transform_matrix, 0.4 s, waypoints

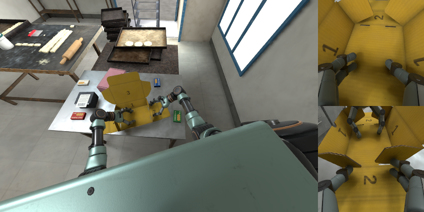R 493 -81 39, 0 81 -59, 100 0 0, 77, tips 0 -47 146, 12 48 147, -12 47 147. L 490 79 22, 15 -69 -70, -99 -11 -10, 60, tips 0 39 145, 12 -38 147, -12 -38 147. Base. Camera 114 -19 736, 49 -14 -86, -28 -96 0
right matrix: 0.000 1.000 0.002 0.493 0.587 -0.002 0.810 -0.081 0.810 0.001 -0.587 0.039; gripper: 0.077; thumb: 0.000 -0.047 0.146; index: 0.012 0.048 0.147; middle: -0.012 0.047 0.147
left matrix: 0.009 -0.988 0.154 0.490 -0.712 -0.114 -0.693 0.079 0.703 -0.103 -0.704 0.022; gripper: 0.060; thumb: 0.000 0.039 0.145; index: 0.012 -0.038 0.147; middle: -0.012 -0.038 0.147
base: 0.000 0.000 0.000

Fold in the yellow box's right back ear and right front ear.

right matrix: -0.003 1.000 0.004 0.494 0.596 -0.001 0.803 -0.060 0.803 0.005 -0.596 0.039; gripper: 0.091; thumb: 0.000 -0.055 0.146; index: 0.012 0.054 0.147; middle: -0.012 0.054 0.147
left matrix: -0.003 -0.988 0.156 0.489 -0.720 -0.106 -0.686 0.078 0.694 -0.114 -0.711 0.010; gripper: 0.064; thumb: 0.000 0.040 0.146; middle: -0.012 -0.041 0.148
base: 0.001 0.001 0.000
